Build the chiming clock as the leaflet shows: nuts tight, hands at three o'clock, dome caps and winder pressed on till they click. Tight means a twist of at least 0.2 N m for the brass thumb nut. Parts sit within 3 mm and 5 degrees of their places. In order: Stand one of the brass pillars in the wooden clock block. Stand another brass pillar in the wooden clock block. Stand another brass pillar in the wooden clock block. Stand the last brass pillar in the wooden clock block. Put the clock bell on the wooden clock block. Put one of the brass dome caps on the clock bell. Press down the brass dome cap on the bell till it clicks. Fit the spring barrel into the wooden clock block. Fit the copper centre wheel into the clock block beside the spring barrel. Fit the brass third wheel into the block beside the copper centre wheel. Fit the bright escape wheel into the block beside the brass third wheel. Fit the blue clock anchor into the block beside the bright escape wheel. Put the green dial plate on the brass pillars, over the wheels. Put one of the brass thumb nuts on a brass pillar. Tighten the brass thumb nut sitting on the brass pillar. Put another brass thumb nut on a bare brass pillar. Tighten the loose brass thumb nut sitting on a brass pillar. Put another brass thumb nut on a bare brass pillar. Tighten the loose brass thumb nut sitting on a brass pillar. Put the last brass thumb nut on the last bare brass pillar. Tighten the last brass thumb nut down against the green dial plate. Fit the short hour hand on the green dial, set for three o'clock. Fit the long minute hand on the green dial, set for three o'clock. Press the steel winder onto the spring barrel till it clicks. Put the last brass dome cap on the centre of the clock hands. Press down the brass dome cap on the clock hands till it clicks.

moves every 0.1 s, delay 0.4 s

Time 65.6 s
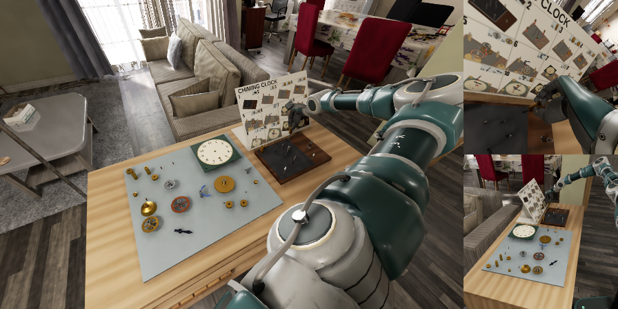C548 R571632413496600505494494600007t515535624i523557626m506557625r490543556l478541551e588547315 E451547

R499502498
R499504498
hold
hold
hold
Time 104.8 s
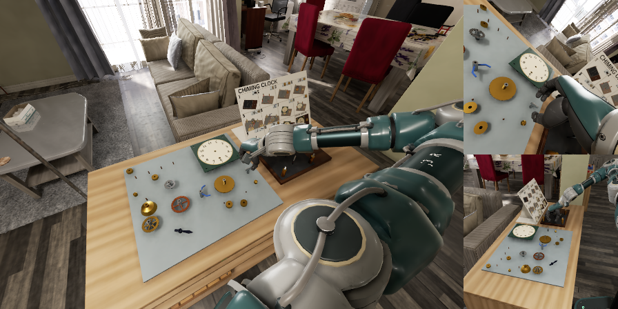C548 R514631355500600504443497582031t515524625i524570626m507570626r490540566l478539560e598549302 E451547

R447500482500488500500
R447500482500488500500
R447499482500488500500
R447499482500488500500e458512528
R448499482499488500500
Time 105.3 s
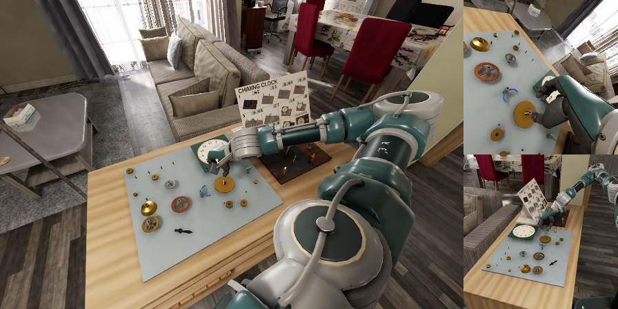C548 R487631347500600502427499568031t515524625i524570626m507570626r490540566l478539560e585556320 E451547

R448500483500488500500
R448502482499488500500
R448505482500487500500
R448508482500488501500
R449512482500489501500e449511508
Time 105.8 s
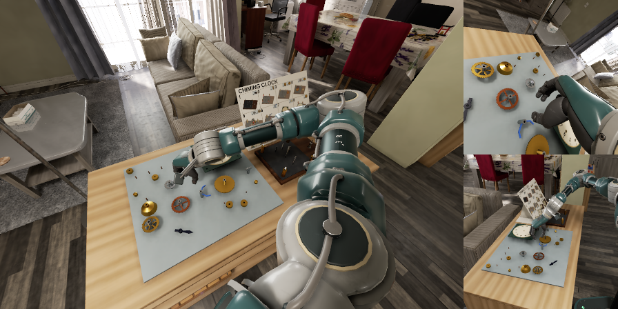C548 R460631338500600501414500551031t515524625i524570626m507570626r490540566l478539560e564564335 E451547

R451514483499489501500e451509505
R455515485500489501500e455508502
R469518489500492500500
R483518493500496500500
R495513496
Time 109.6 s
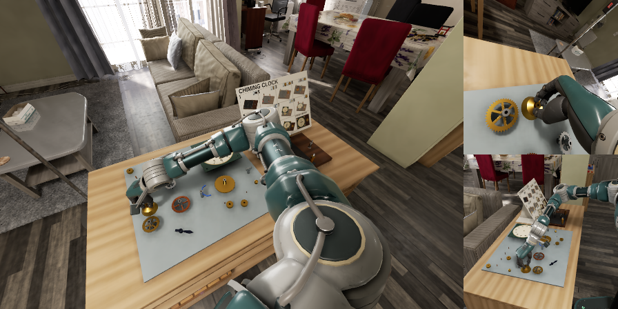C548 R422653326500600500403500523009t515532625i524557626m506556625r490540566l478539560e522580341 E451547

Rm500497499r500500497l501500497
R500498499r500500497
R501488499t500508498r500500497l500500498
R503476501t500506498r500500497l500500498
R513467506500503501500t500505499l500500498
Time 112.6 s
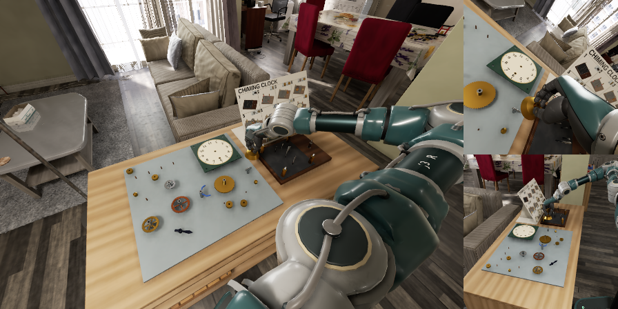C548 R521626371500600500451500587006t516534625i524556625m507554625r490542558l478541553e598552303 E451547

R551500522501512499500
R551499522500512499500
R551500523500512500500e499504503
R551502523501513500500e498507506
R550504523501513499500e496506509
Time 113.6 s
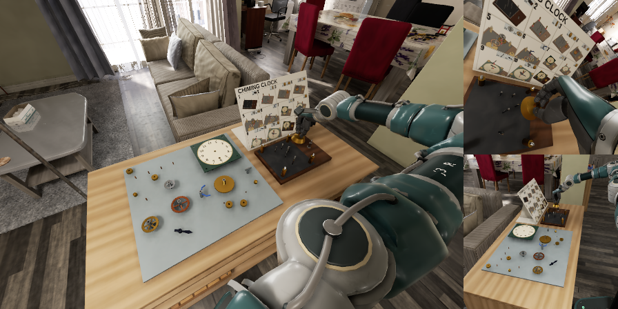C548 R577627396500600500495500600006t516534625i524556625m507554625r490542558l478541553e601550297 E451547

R504512501
hold
hold
hold
hold
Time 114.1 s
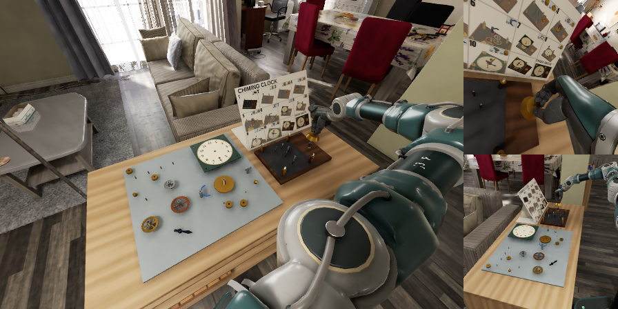C548 R596633404500600500510500600006t516534625i524556625m507554625r490542558l478541553e597554303 E451547

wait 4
R497500498
hold
hold
hold
R498500498500500499500
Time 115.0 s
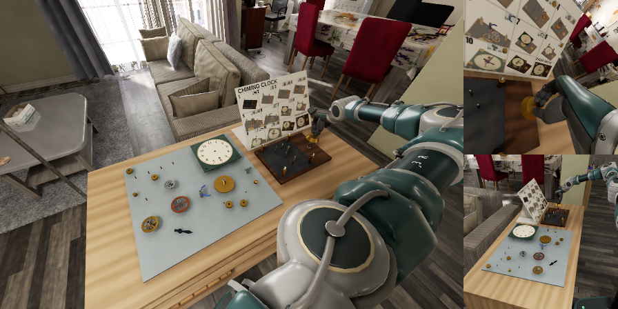C548 R597635405500600501511499599006t516534625i524556625m507554625r490542558l478541553e597554304 E451547

R498501498501500497500
R497501498502500497500
R497502498502500497500
R499506498502500498500
R499510498501500499500
R499512499
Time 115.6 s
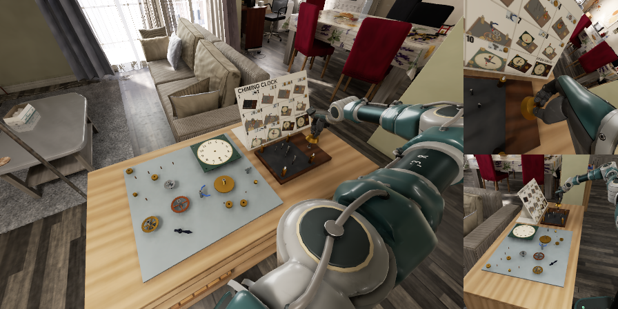C548 R596636404502600501511499599006t516534625i524556625m507554625r490542558l478541553e597553304 E451547

R499510499
R499506498
R499502498
R498502498
R499504498
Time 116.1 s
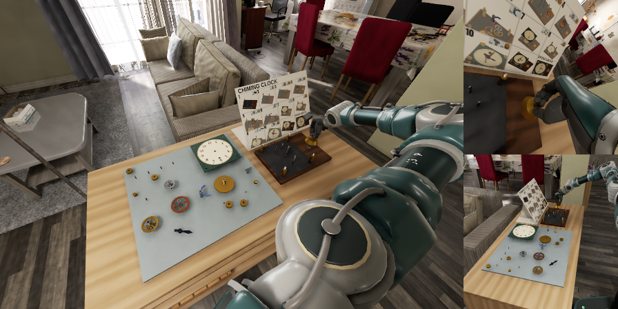C548 R596640405505600503510496599006t516534625i524556625m507554625r490542558l478541553e596553306 E451547

hold
R499502498
hold
hold
hold
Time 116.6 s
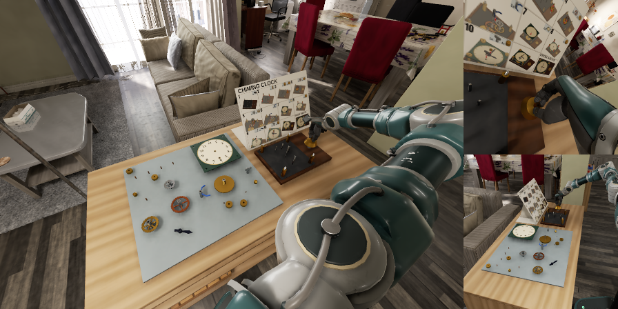C548 R596642405505600503511496599006t516534625i524556625m507554625r490542558l478541553e595554307 E451547

hold
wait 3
R498497498
R498492498
R498488499
R498486498
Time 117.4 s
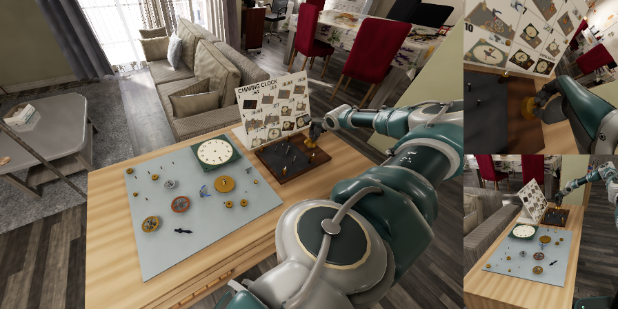C548 R596643405505600503511496599006t516533625i524556625m507554625r490542558l478541553e595554307 E451547

R499486498
R499488498t499507498i499497499m499497498
R498492499
hold
hold
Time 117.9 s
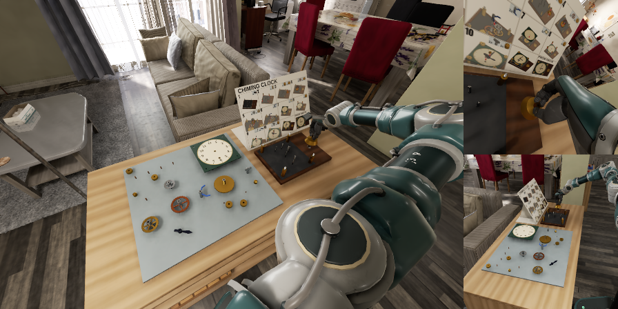C548 R596639405505600503511496599006t516534625i524556625m507554625r490542558l478541553e596553305 E451547

hold
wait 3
R500501499499500502500
R500502500499500503500
R500506500
R499510499500500501500
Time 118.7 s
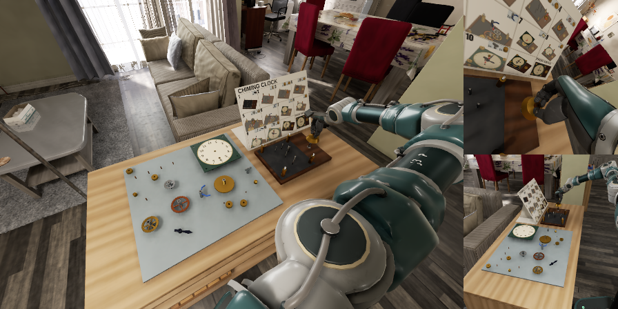C548 R596636404505600503511496599006t515534624i524556625m506554625r490542558l478541553e597552304 E451547

R498512498
R498510498
R499506498
hold
R499502499
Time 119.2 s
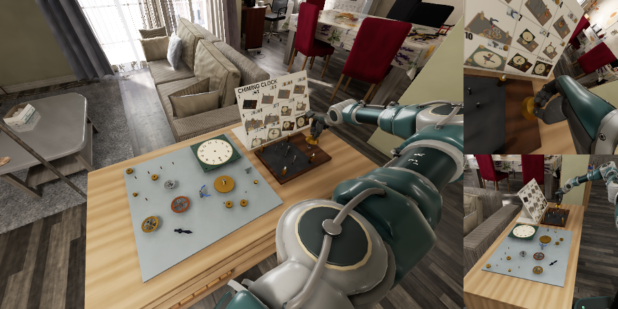C548 R596639405502600502511498599006t515534624i524556625m506554625r490542558l478541553e596553305 E451547

R498504499
hold
hold
hold
R499506498
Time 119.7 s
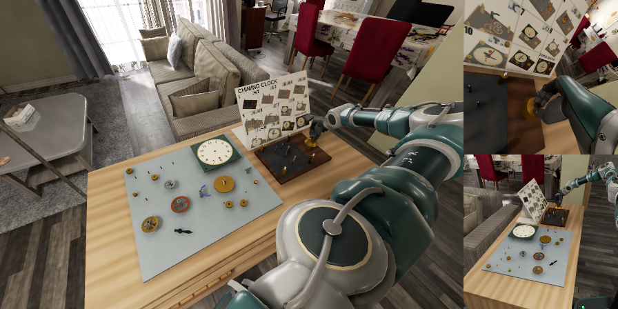C548 R596642405502600502511498599006t515534624i524556625m506554625r490542558l478541553e595554307 E451547

R499513498
R498511498t501507498m500498499
hold
hold
hold
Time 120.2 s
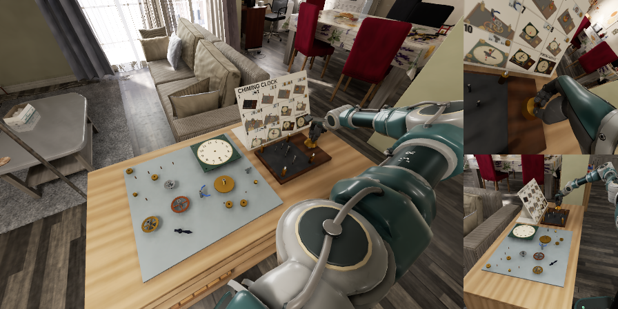C548 R596644405502600502511498599006t515534624i524556625m506554625r490542558l478541553e594555308 E451547

hold
hold
Rt500503499i500498499m500499499
Rt499500500i500499500m500499500
Rt500499500i500501500m500501500
Rt500499500i500502500m500502500
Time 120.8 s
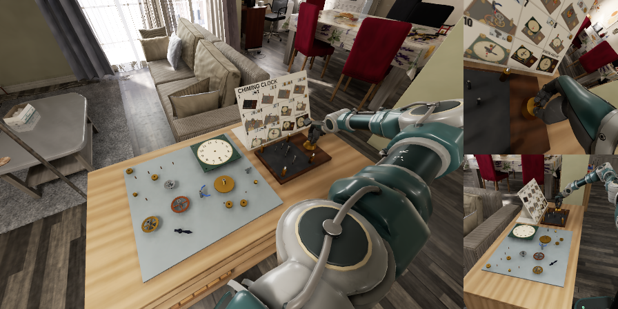C548 R596647405502600502511498599006t515534624i524556625m506554625r490542558l478541553e593555309 E451547

Rt500498500i500503500m500503500
Rt500497500i500503500m500503500
Rt500494500i500507500m500509500r500499502l500499502
Rt500496500r500497503l500499504
Rr500499506l500500503
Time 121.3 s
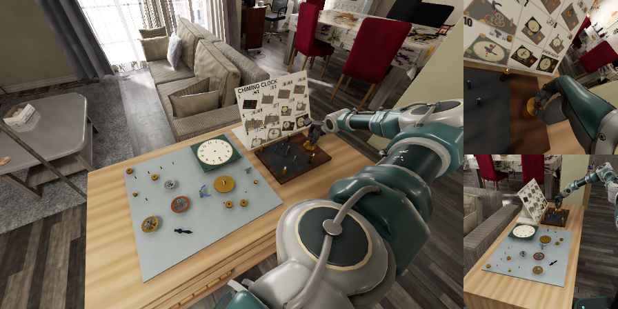C548 R596647405502600502511498599009t515532625i524558625m506556625r490542558l478541553e593555309 E451547

Ri500502500r500500505l500500503
hold
Rr500500502
Rr500500502l501500501
hold
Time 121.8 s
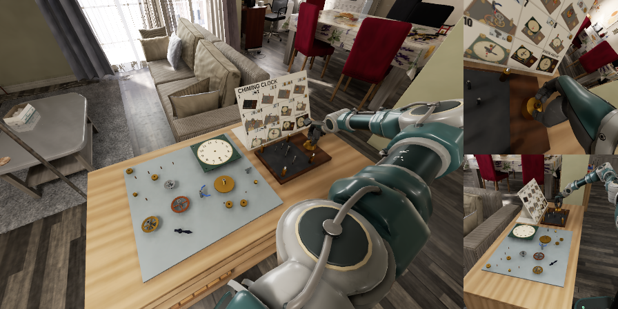C548 R596647405502600502511498599023t515527625i524565625m506565625r490540561l478540556e593555309 E451547

Rl500499501
R497494498t500497500i500504500m500504500l500499501
R495483496500499500500
R487475489500495500500e512497482
R473474480500489500500
R462477473499484500500
R457479469499481500500
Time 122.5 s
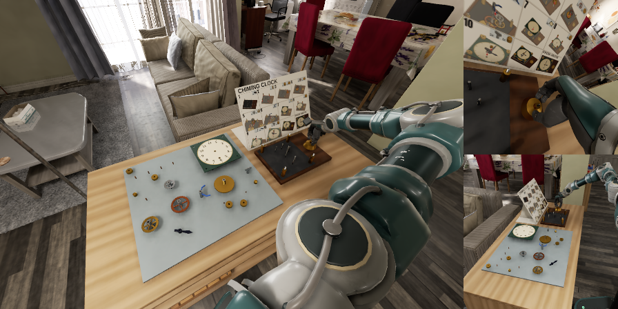C548 R596646405502600502510498599028t515525625i524568625m506568625r490540566l478539559e594555309 E451547

R456482469499480501500
R456486468499480501500
R456492468499480501500
R455497468499481501500e504502491
R455499469499481501500e503503493
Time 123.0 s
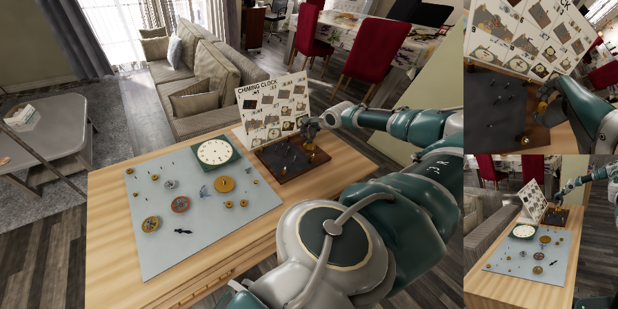C548 R581634394502600502487498599031t514524625i524570625m506570625r490540566l478539559e601551297 E451547

R455500469499480501500e502503496
R456502468499480500500e500503500
R457506469499481500500e499503503
R457513469499481501500e497505508
R457519470499481501500e495505514
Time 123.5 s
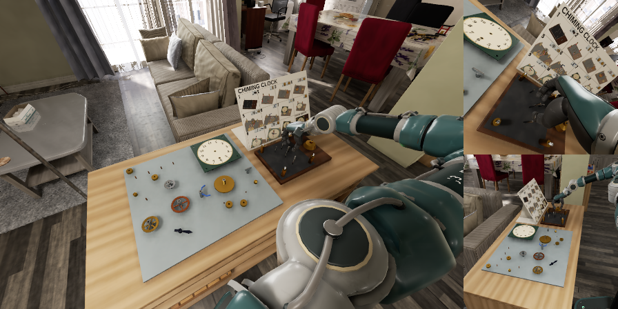C548 R559631379501600502454499589031t514524625i524570625m506570625r490540566l478539559e604549290 E451547

R458523470499482501500e493506518
R460524471499482500500e491507521
R467525476499485500500e490507522
R479524484500491500500e491508518
R490518492500496501500e493505513
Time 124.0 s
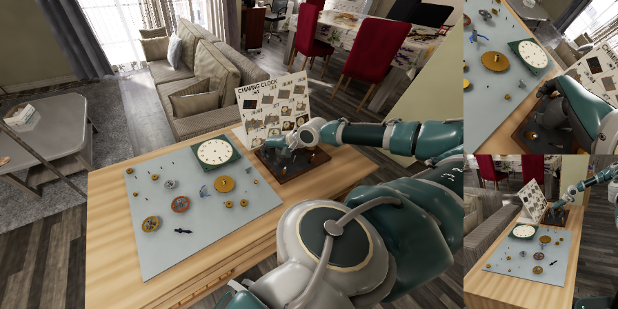C548 R537637363500600501427500568031t514524625i524570625m506570625r490540566l478539559e603550292 E451547

R496509496
R498501499500500500500
hold
hold
hold
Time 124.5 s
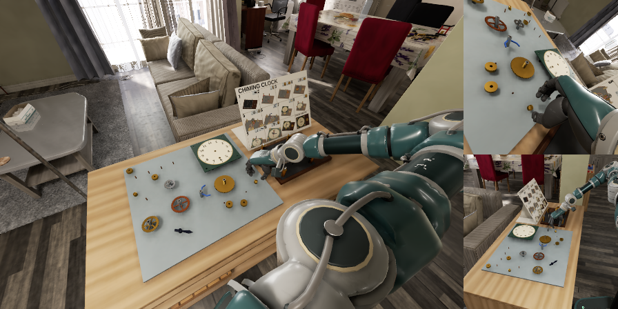C548 R526648355500600500416500554031t514524625i524570625m506570625r490540566l478539559e599553301 E451547

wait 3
R499507499t501504500i500498500m500498500
R499515499t501505500i500496500m500496500
R499519500i500496500
R499517500t500503499i500499500m501500500
R498515499t500507498i499498499m500498499r500500498l501500499
R499513498t500501500i500499500m501500500r500500499l501500501
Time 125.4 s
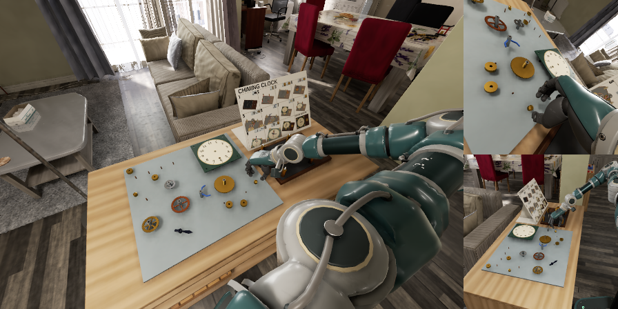C548 R526648355500600500416500554031t514524625i524570625m506570625r490540566l478539559e599553302 E451547

R498507498t500503500i500498500m500498500r500500499l501500500
R499503498t500505499i500497500m500497500r500500497l500500497
Rt500497500i500499500m500499500r500500501l500500501
Rt500499501i500499501m500499501
Rt500500501i500497501m500496501l500500502
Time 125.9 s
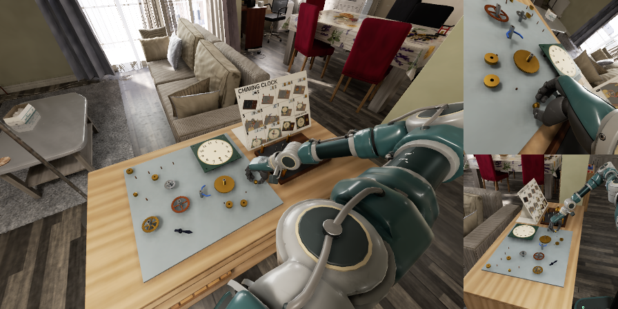C548 R526658355500600500416500554018t515532623i523565625m506566624r490540565l479539559e595555307 E451547

Ri500496500
Rt500504500i500494500m500494500
Rt500504500i500494500m500494500
Rt499500500i500494500m500494500
Rt500503499i500498499m500499499
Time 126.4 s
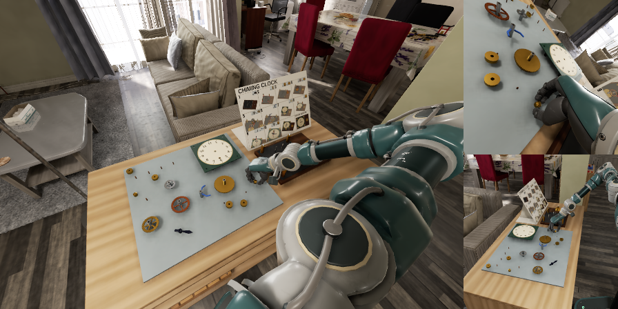C548 R526658355500600500416500554016t515532624i524563626m506563626r490540566l479539560e595555307 E451547

Rt501508497i499497498m500498498r500500498l500500498
Rt501512497r500500497l501500497
Rt501510497m499497498r500500497
Ri499495499m499496498r500500497l501501497
Rr500500497
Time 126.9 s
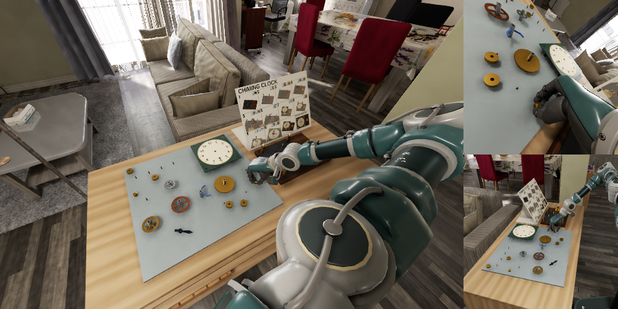C548 R526658355500600500416500554009t515533625i524557626m507557626r490540566l479539560e595555307 E451547

Rt501508498r500500497l500500498
Rr500500497l500500498
hold
Rr500501497l500501498
hold
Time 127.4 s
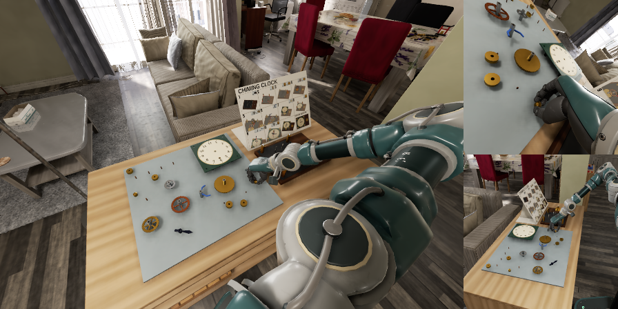C548 R526658355500600500416500554007t515536624i524557626m506557625r490540561l479540555e595555307 E451547

hold
R499501499r499501499l500501499
hold
hold
R499489499r500502499l500500499
